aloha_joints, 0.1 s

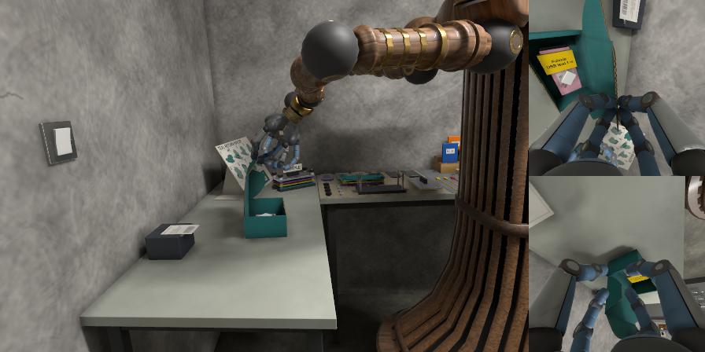R joints 60 101 -109 120 85 -42 -47, 656 -206 990, 28 35 -89, -34 91 25, 51, tips 0 -36 179, 36 0 179, 0 35 179, -36 0 179. L joints 34 91 -100 126 38 -76 -34, 704 6 1060, 70 -15 -70, 55 74 39, 10, tips 0 15 177, 14 -1 177, 0 -14 178, -14 2 177. Torso joints 354. Base. Camera 531 1135 1236, 13 -97 -21, -99 -12 -8
[0.597, 1.580, -1.753, 2.192, 0.659, -1.332, -0.594, 0.05, 0.000, 0.015, 0.177, 0.014, -0.001, 0.177, 0.000, -0.014, 0.178, -0.014, 0.002, 0.177, 1.053, 1.755, -1.908, 2.096, 1.479, -0.726, -0.819, 0.26, 0.000, -0.036, 0.179, 0.036, 0.000, 0.179, 0.000, 0.035, 0.179, -0.036, 0.000, 0.179, 0.354, 0.000, 0.000, 0.000]

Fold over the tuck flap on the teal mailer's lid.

[0.666, 1.603, -1.694, 2.222, 0.786, -1.287, -0.651, 0.20, 0.000, 0.032, 0.178, 0.033, 0.000, 0.178, 0.000, -0.031, 0.179, -0.034, 0.000, 0.178, 1.076, 1.721, -1.896, 2.179, 1.215, -0.728, -0.429, 0.26, 0.000, -0.035, 0.179, 0.036, 0.000, 0.179, 0.000, 0.035, 0.179, -0.036, 0.000, 0.179, 0.354, 0.000, 0.000, 0.000]
